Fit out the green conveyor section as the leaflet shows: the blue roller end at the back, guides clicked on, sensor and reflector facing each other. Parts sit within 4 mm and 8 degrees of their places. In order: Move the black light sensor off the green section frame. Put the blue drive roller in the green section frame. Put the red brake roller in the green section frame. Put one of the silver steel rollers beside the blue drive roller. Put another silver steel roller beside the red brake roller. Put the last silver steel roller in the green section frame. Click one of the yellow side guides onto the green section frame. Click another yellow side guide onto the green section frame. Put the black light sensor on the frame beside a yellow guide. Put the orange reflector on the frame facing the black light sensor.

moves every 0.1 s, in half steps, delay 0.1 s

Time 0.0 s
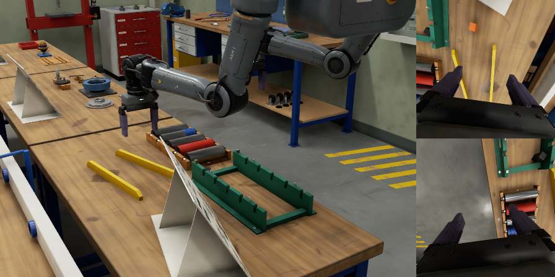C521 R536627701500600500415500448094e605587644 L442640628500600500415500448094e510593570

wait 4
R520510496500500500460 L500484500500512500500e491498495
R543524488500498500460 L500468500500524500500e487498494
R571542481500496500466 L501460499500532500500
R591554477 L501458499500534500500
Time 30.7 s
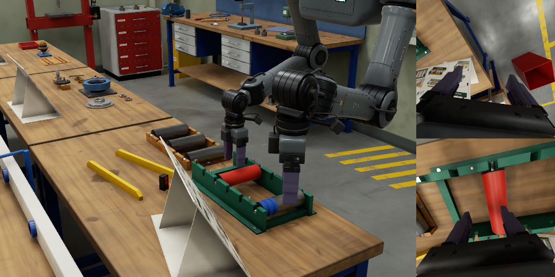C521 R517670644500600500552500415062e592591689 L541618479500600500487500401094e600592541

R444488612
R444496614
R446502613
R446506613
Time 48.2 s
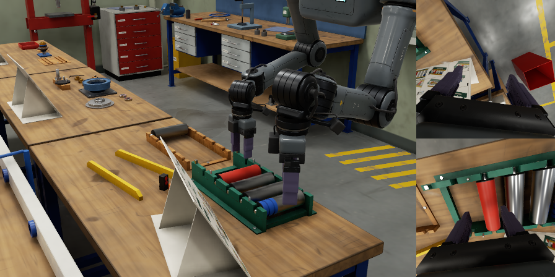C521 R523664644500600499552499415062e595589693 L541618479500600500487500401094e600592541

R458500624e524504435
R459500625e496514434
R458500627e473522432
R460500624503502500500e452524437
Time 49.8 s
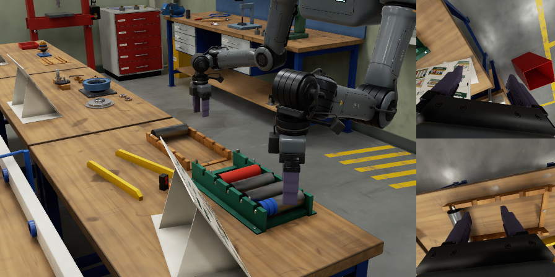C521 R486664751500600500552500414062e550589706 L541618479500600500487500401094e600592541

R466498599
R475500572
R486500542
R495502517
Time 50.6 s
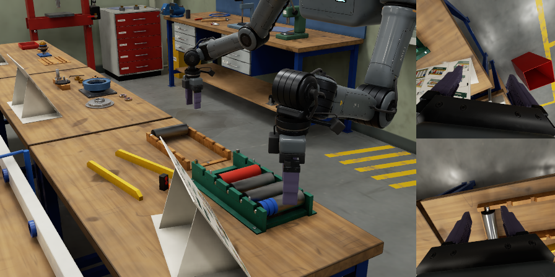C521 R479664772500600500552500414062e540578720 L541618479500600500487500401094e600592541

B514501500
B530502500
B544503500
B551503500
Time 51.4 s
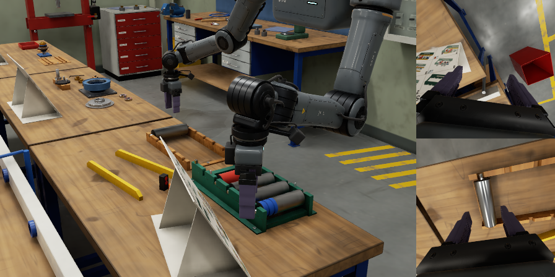C521 R453664756500600500552500414062e515578705 L515618463500600500487500401094e574592526

hold
hold
hold
hold
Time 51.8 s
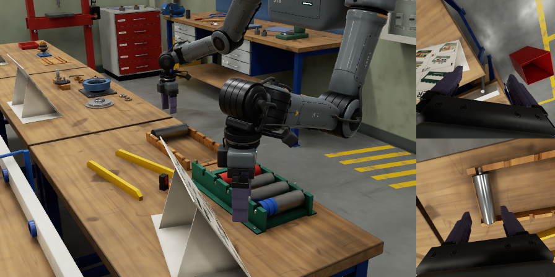C521 R454664756500600500552500414062e515578705 L515618463500600500487500401094e574592526

hold
hold
hold
R500504500 L500504500
R500518500e500518500 L500518500e500518500
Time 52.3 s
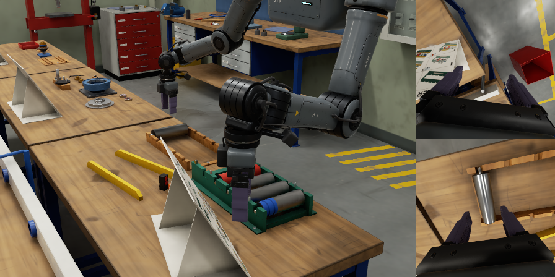C521 R454664756500600500552500414062e515578705 L515618463500600500487500401094e574592526

R500534500e500536500 L500536500e500536500
R500544500e500544500 L501544501e500544500
R499542501e500542500 L500542500e500542500
R500534500e501540499 L500534500e499538499
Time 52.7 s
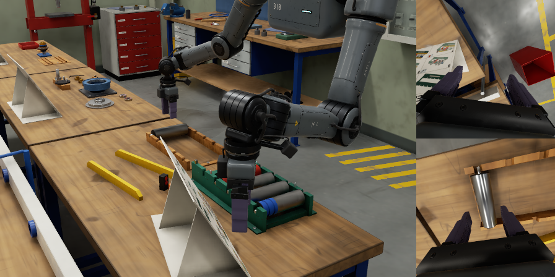C521 R454672756500600500552500414062e515586705 L515626463500600500487500401094e574601526

R500518500e501524499 L500518500e499522499
hold
hold
hold
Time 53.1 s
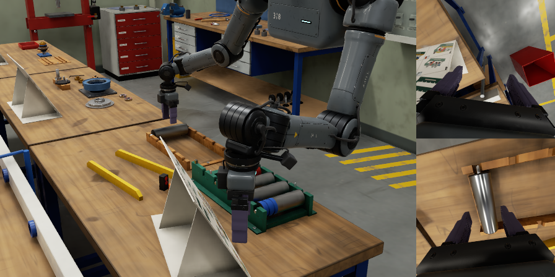C521 R454675756500600500552500414062e515589705 L515629463500600500487500401094e574603526

hold
R500518500
R500536500
R500548500
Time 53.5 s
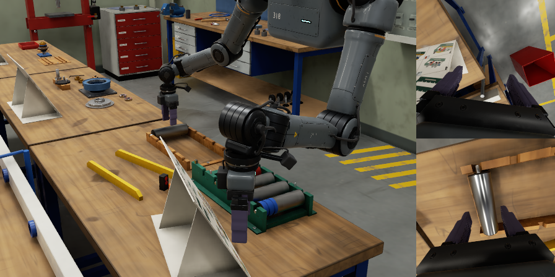C521 R454679756500600500552500414062e514588705 L515629463500600500487500401094e574603526

R500554500
R500550500
R500536500
R499518501
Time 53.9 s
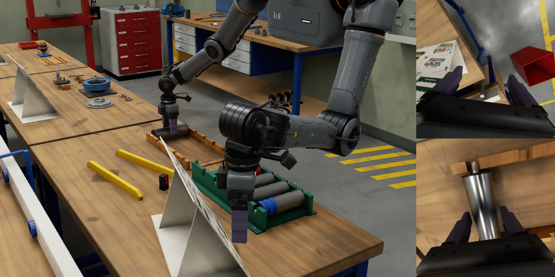C521 R454690756500600500552500414062e507584707 L515629463500600500487500401094e574603526

hold
hold
R500500500500500500476
hold
R500500500
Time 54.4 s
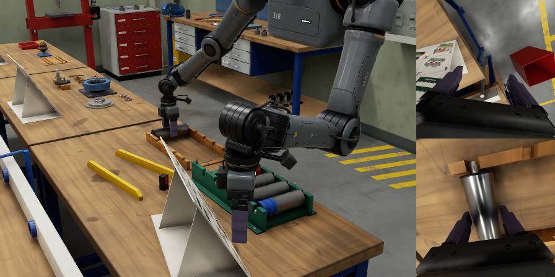C521 R454690756500600500552500414062e506583707 L515629463500600500487500401094e574603526

hold
hold
hold
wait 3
Re491488510
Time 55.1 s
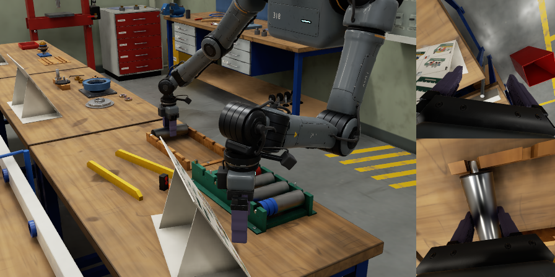C521 R454690756500600500552500414049e506584707 L515629463500600500487500401094e574603526

Re481476515
Re477474514
R500492500e485480513
R500470500e518496516
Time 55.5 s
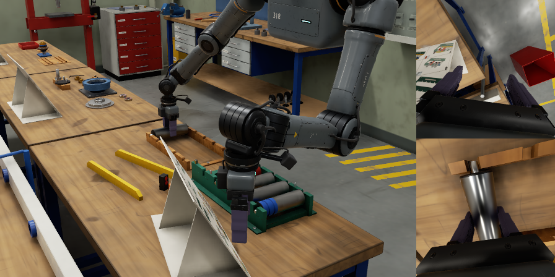C521 R454689756500600500552500414049e502579710 L515629463500600500487500401094e574604526

R500442500e551506522
R507418490e569506531
R512406475e574504529
R526420451
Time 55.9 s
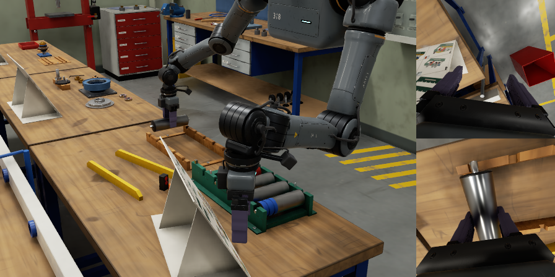C521 R455674753500600501552501414049e516580715 L515629463500600500487500401094e574603526

R539446425
R554468406e585540478
R557482395e588524483
R561490388e588504499
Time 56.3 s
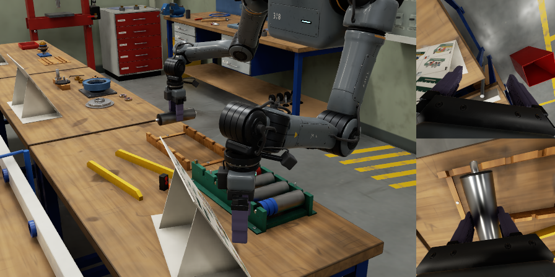C521 R466666734500600501552501414049e536588712 L515629463500600500487500401094e574603526

R564496382e582494502
R564498382e573498494
R561496383e566502484
R561496383e559494492
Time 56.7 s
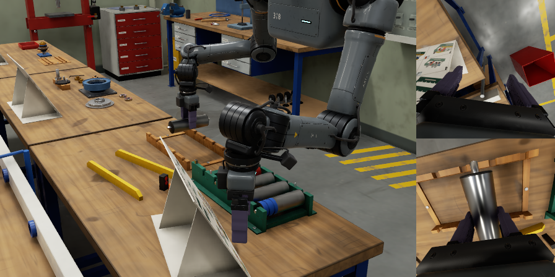C521 R482666705500600500552500414049e552587711 L515629463500600500487500401094e574603526

R560496384e545472516
R560496384e523456537
R561496383e502456542
R562498381e501482517
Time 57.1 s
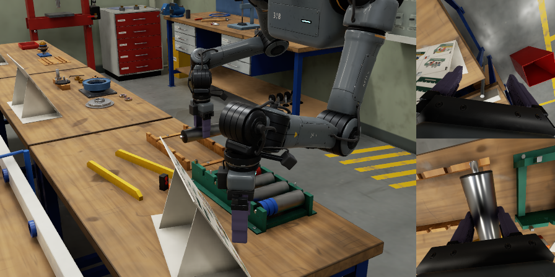C521 R495666682500600501552500414049e558580717 L515629463500600500487500401094e574603526

R564500382e513514482
R562506381e525530461
R560514387
R548522406
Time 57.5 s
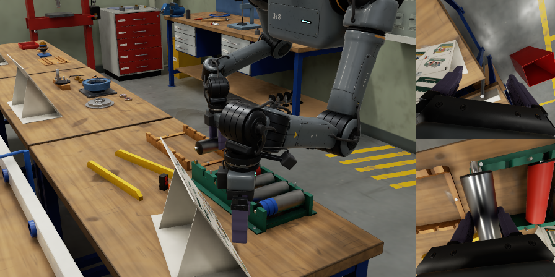C521 R510669654500600500552500414049e563585710 L515629463500600500487500401094e574603526

R530528441
R514526472
hold
R500500500
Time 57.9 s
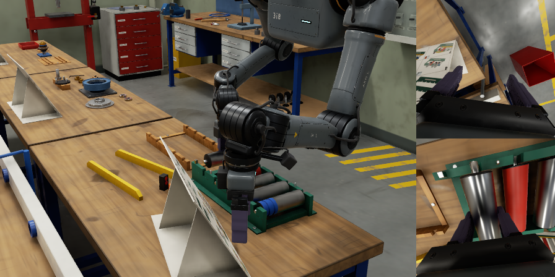C521 R513674648500600500552500414049e561585710 L515629463500600500487500401094e574603526

hold
hold
R500516500
R500534500
R500538503
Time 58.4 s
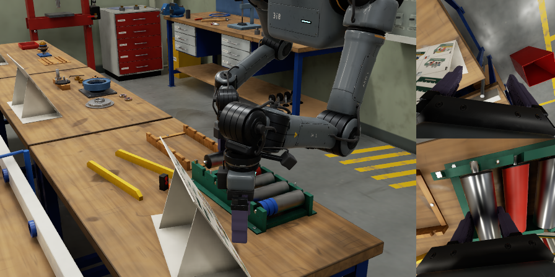C521 R514677648500600500552500414049e559585712 L515629463500600500487500401094e574603526

R499534501
R499530501500498500500
R500524500
R500512500
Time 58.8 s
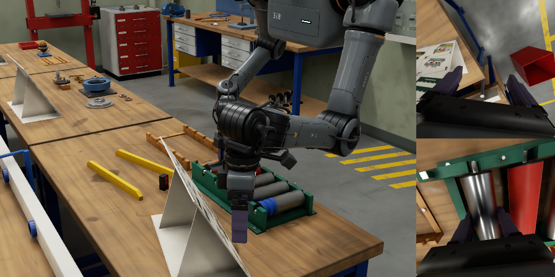C521 R513684649500600500552500415049e555586712 L515629463500600500487500401094e574603526

hold
hold
R500502500500500500513
hold
hold
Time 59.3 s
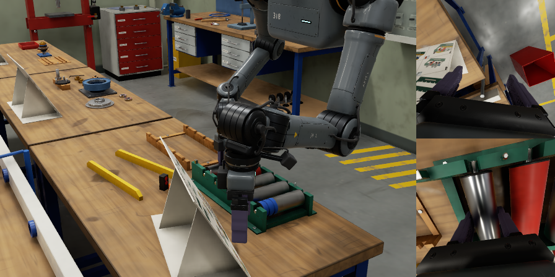C521 R513686649500600500552500415050e555586712 L515629463500600500487500401094e574603526

hold
hold
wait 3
R500476500
R497454500500502500474
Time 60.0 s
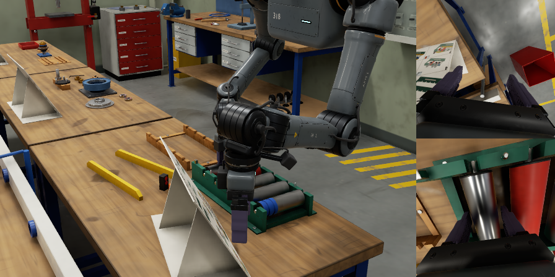C521 R513684648500600500552500415062e555585712 L515629463500600500487500401094e574603526

R480446498500508500500
R462444498500516500500
R453448498501520499500e540556406
R456468501501518499500e517556404
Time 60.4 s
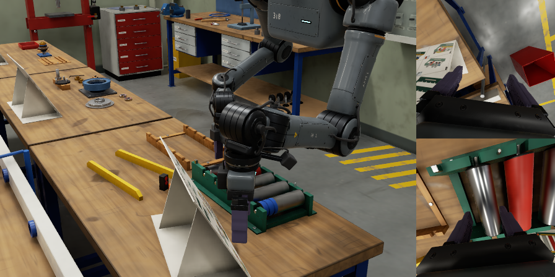C521 R507672648500600500543500410037e564591701 L515629463500600500487500401094e574603526

R460488499501516499500e499546421
R463498499501516499500e468534458
R459498495500516500500e422514521
R457496496500516500500e380488575
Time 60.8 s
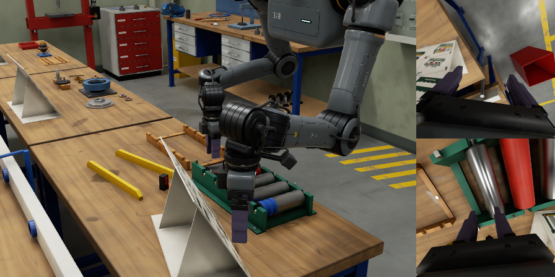C521 R499670647500600499533499406036e557598694 L515629463500600500487500401094e574603526

R462496503501518499500e383476572
R440498513501534499500e392478545
R406500517499558499500e388482525
R388498533500574500500e392474523
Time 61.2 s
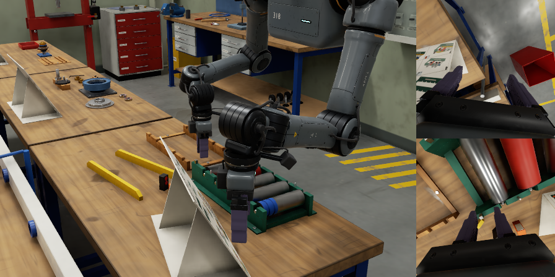C521 R487669649500600500512500401036e531593705 L516629463500600500487500401094e574603526

R396498546500582500500e405460530
R407508551499582499500e419452532
R413518554499578501500e441464517
R434526540499560501500e472488498
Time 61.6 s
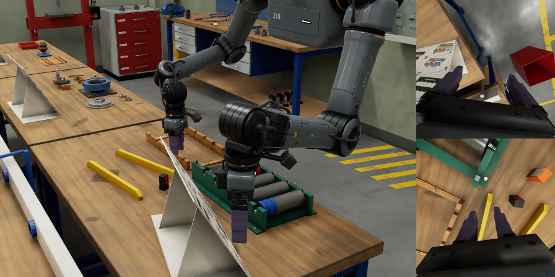C521 R462671660500600500446500416036e513585710 L515629463500600500487500401094e574603526

R466532523500534500500
R488526508500514500500
hold
hold
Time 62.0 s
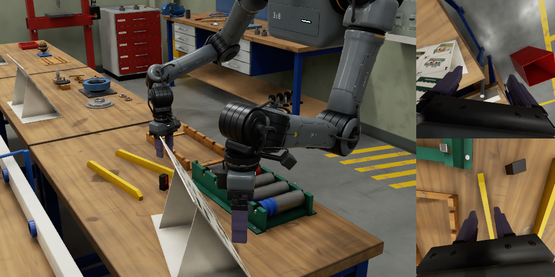C521 R457676663501600500433500425036e512586708 L515629463500600500487500401094e574603526

R500500500
hold
R497502503500490500500
R495502506500474500500
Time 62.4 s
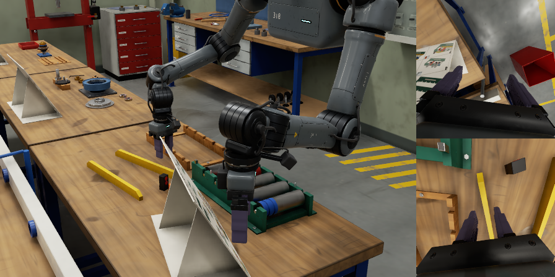C521 R457676663500600500436500423036e512586708 L515629463500600500487500401094e574603526

R489500509500452500500
R486502512500432500500
R484504515500420500500
R482504516500416500500
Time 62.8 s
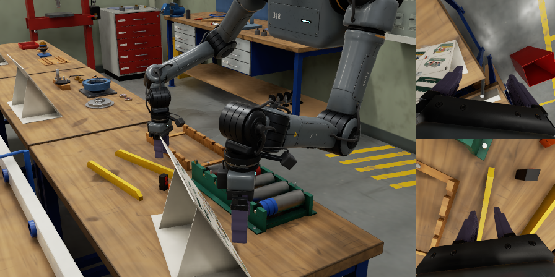C521 R454677666500600500478500402036e507581710 L515629463500600500487500401094e574603526

R481502518500416500500
R482502516500416500500
R482504516500416500500
R482504516500418500500
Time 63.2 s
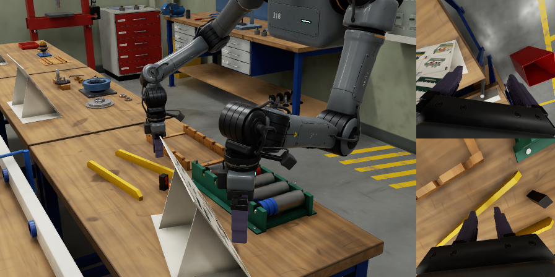C521 R450678669500600500541500409036e502576712 L515629463500600500487500401094e574603526

R482504516500420500500
R484504515500422500500
R484504515500422500500
R484506515500424500500
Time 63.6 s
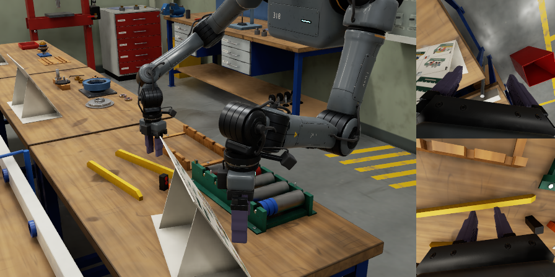C521 R446679673500600500586500449036e497572712 L515629463500600500487500401094e574603526

R484506515500426500500
R485506513500426500500
R485506513500428500500
R485506513500430500500
